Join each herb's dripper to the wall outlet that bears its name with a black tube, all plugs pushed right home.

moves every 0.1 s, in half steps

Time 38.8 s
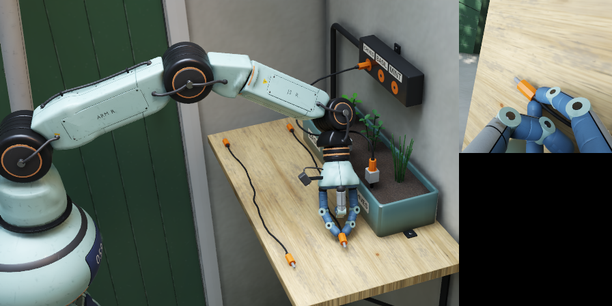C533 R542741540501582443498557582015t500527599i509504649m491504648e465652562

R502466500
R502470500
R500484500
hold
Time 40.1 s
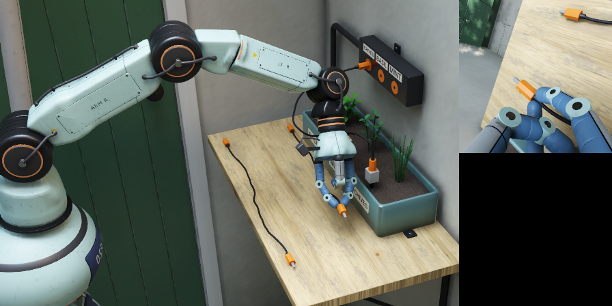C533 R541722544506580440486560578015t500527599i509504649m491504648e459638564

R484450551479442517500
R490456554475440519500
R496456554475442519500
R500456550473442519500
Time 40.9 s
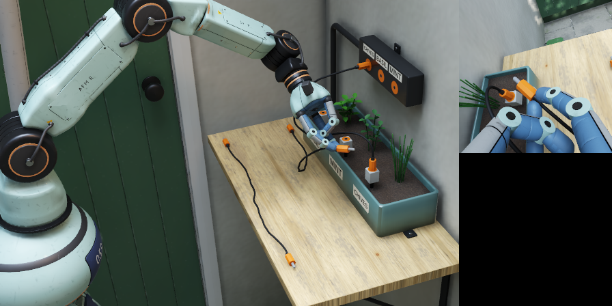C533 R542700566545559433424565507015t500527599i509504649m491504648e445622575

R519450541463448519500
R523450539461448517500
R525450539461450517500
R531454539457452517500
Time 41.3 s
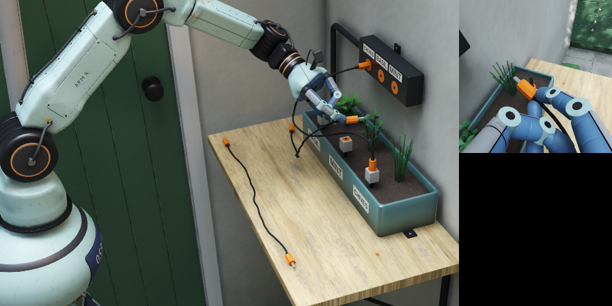C533 R547689575563548439423549459015t500527599i509504649m491504648e441618577

R541456537460456513500
R551462534472470507500
R555470528486486504500
R549486518
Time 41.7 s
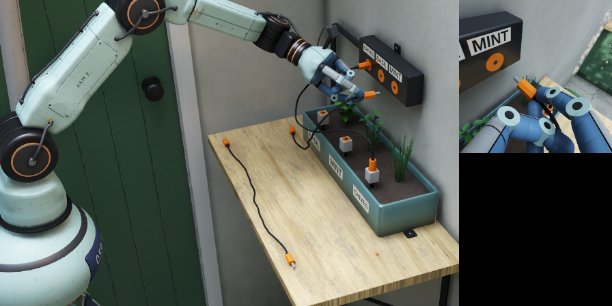C533 R557680583573539445433531433015t500527599i509504649m491504648e442621579

R536496507500498500500
R518500503
hold
hold
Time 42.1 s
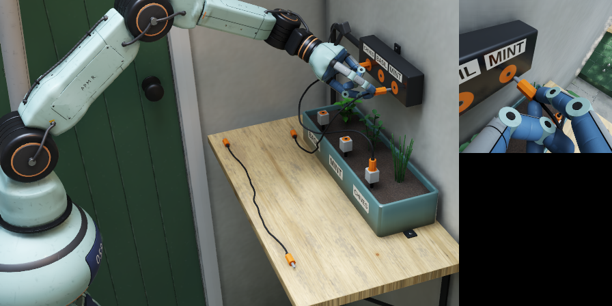C533 R562680584574539445433531433015t500527599i509504649m491504648e445624580

hold
hold
hold
hold
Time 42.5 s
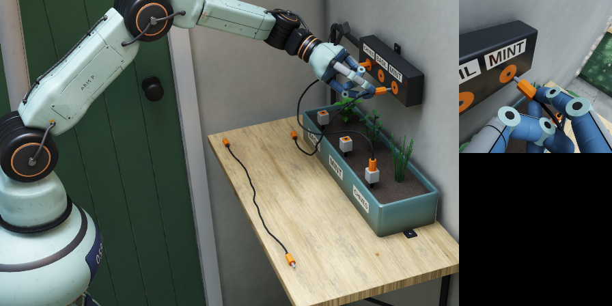C533 R562680584574539445433531433015t500527599i509504649m491504648e445624580

hold
R502500498500494500500
R506500498500488498500
R508500498500490498500
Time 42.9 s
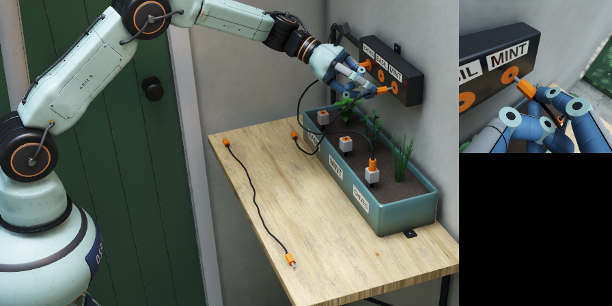C533 R563680584577539449437532429015t500527599i509504649m491504648e444623579

R510500502500494500500
R512500504
R512500504
hold
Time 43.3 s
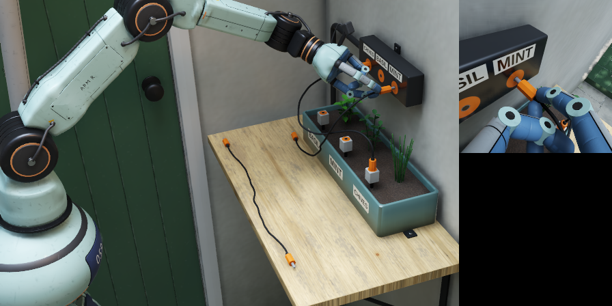C533 R565680585578539450438532428016t500527599i509504649m491504648e445624578

R504500500
hold
hold
hold
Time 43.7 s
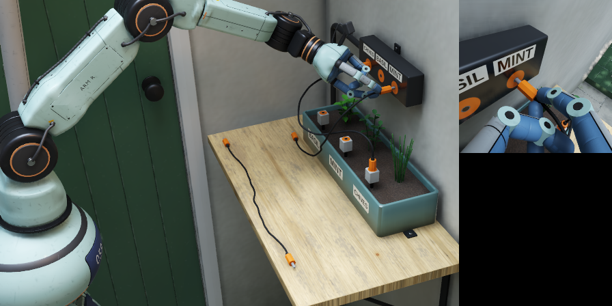C533 R565679585578539450438532428016t500527599i509505649m491505648e445624579

R508500502
R516500507
R531498517t500500499i498498497m502498497
R545496526m501495497
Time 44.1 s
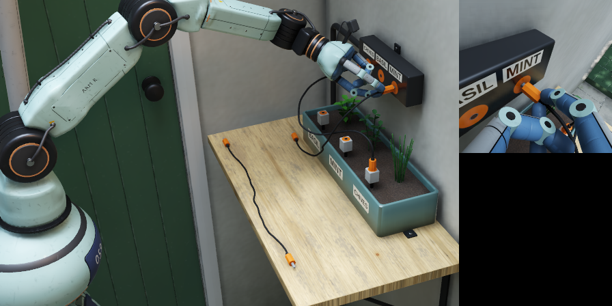C533 R569679587577539450437532429023t500527599i510512649m491512649e447627580

R537498521i498491497m501490497
R524502511i497485496m501489498
R506508494t500500501i497489497
R489508482t500501502i498503500m500486498
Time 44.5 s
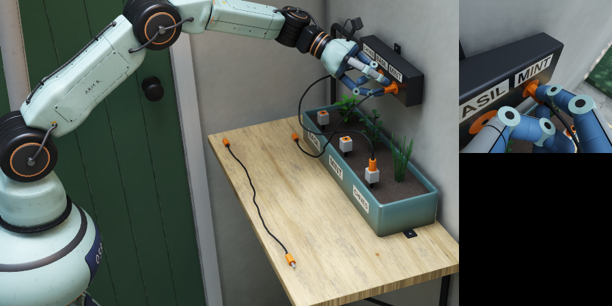C533 R570679588577539450438532428021t500527599i512501647m491513648e449630581

R489506484
Rt500501502m501494499
Rt500501502i497500499m502499499
Rt500500501i498492497
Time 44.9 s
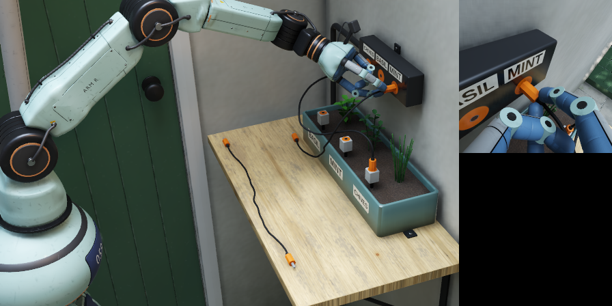C533 R569679586578539450438532428019t500528602i511506648m490506647e448627580

Rt500499498i502501499m497501499
Ri505504500m495502500
Ri504506500m494503500
Rt500500499i502503499m497502500
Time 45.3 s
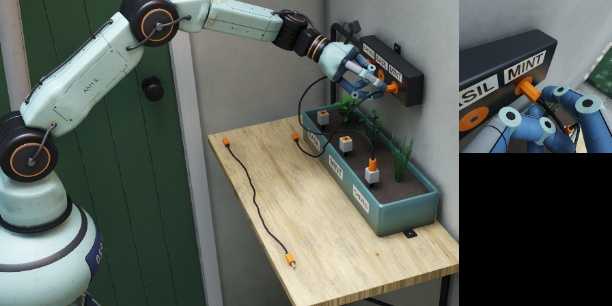C533 R569680586578539450438532428025t500527599i515510648m486508647e448627580

Ri498499499m501500500
Rt500500501i497497499m503499500
hold
Rt500500502
Rt500501502
Rt500501502
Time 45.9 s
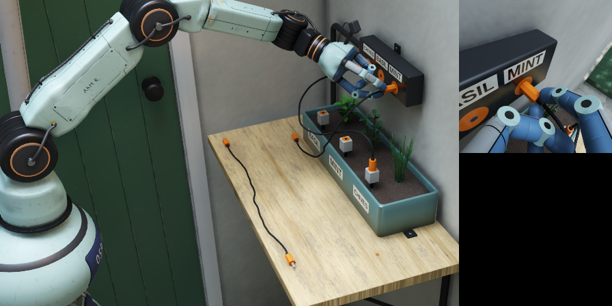C533 R569679586578539450438532428021t500528601i512507646m488507647e448627580

hold
hold
Rt500499498
R498498502
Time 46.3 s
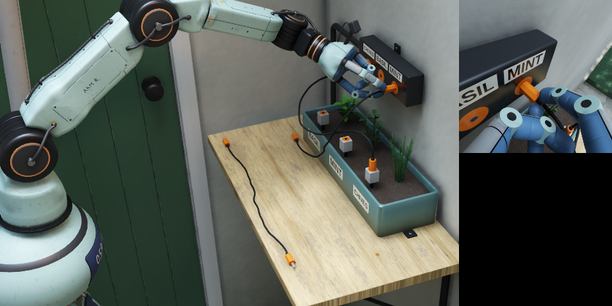C533 R569679586578539450438532428021t500528601i512507646m488507647e448627580

R484484507506502500500t500499498
R466472513516506499500
R456474510534518497500
R456486504552528494500t500500501
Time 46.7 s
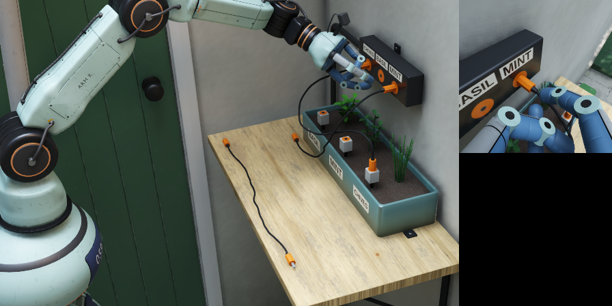C533 R561675588574547452433546442021t500527600i512507646m488507647e443621579

R464500503560534494500
R470510505562536494500t500501502
R474516509562540494500t500501501
R476518511558542496500t500500498
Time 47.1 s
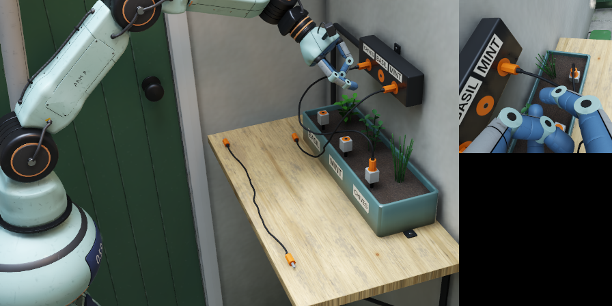C533 R554678590564565458426566490021t500528602i512507646m488507647e440617577

R478520511556546496500
R478520509556548496500
R478522509554550496500
R480522509552550498500
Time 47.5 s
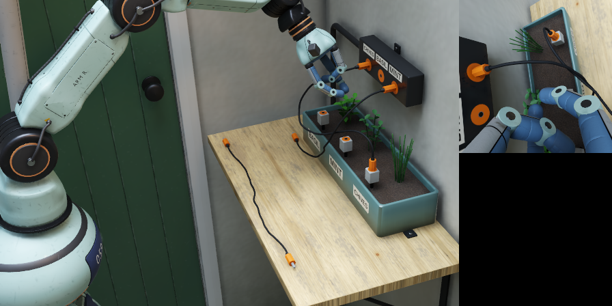C533 R549683592552579468435561544021t500528599i512507646m488507647e440616575

R480522511552554500500t500500501
R480522511550556500500
R480522511548558500500t500500502
R480522509546558502500t500500502
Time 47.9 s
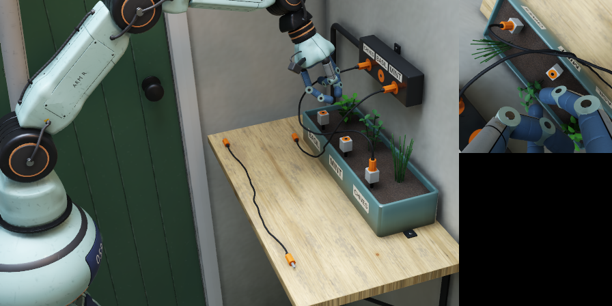C533 R544688595541589480464536586021t500528601i512507646m488507647e441616573

R480522509544560504500
R480522511544562506500t500500498
R482522511542564505500
R482522511540564507500
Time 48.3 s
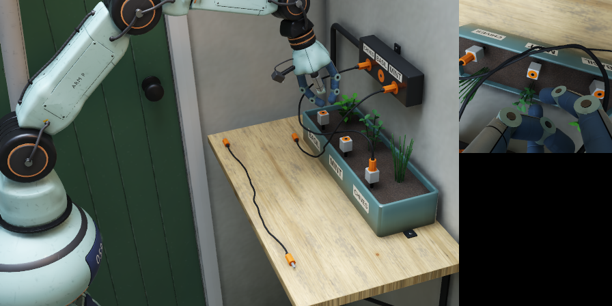C533 R540693598531595493510504599021t500528599i512507646m488507647e442616571

R480524511540566509500
R480524511538566509500
R482522511536568511500t500500501
R482522513534568513500
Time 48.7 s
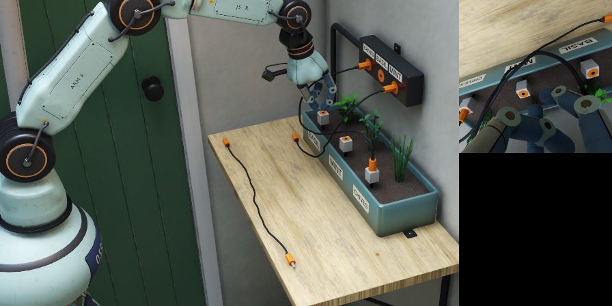C533 R535698601523597507558480579021t500528600i512507646m488507647e442615568

R481524515534568513500t500500502
R481522515533568515500t500500502
R480522513531570517500
R481522515529570517500t500500498
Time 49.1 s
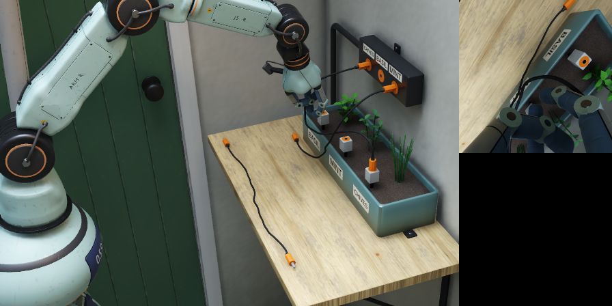C533 R531703605519596520591475533021t500528602i512507646m488507647e442615566

R481522517529570519500
R481522517529570521500
R483520517529570521500
R483520519529572523500
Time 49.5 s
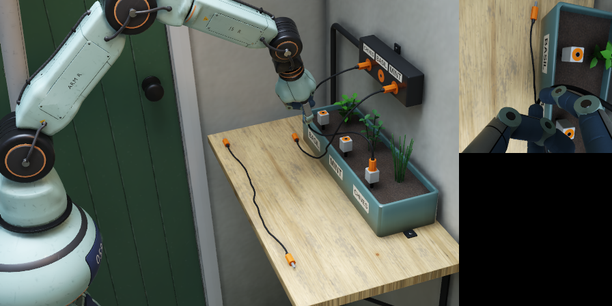C533 R527708609518593532596490476021t500528599i512507646m488507647e441614565

R483520519527570525500t500500501
R483520521527570525500
R485518521525570525500t500500502
R485518523525570527500t500500502
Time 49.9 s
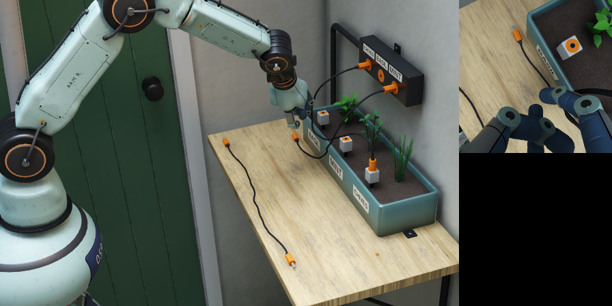C533 R523712614520589540569516430021t500528601i512507646m488507647e440613565

R485518525527570529500t500500501
R487518526527568529500t500500498
R487518526525570529500
R489520526525570531500
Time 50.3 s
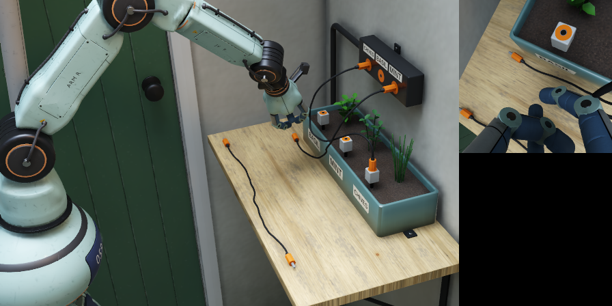C533 R520716620524585547518543412021t500528600i512507646m488507647e439613566

R489522526525570531500
R491530526525568531500
R493546532523560527500
R497564536517548523500t500500501
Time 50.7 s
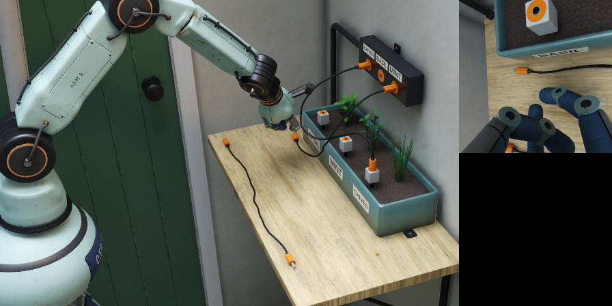C533 R519725626528582549466557425021t500528599i512507646m488507647e441615569

R503568526510528512500t500500502
R507556516t500500502
R506532506
Rt500500498
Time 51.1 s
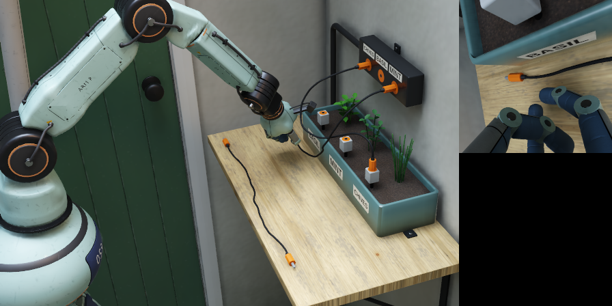C533 R520735629529582549458557429021t500528602i512507646m488507647e446622573

hold
hold
R500498504492484494500
R500498510482468487500
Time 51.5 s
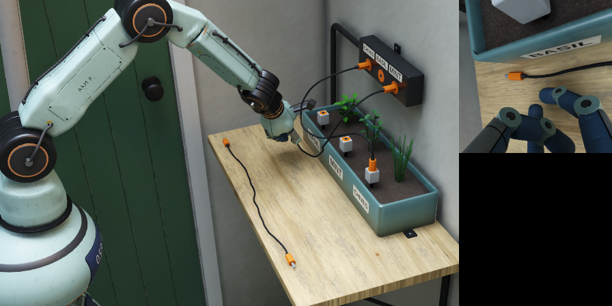C533 R520735630528583548466555424021t500528599i512507646m488507647e446622573

R502498514473454483500t500500501
R501496516467442477500
R501496518463438475500t500500502
R501496518463438475500t500500502
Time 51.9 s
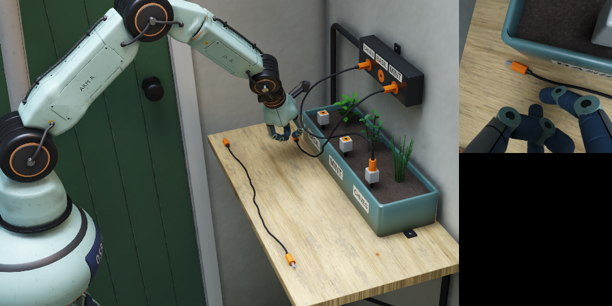C533 R520734634525590537512535407021t500528601i512507646m488507647e446623577

R501496518463436475500t500500501
R501496518463436475500t500500498
R501494518463436475500
R501494518463438475500
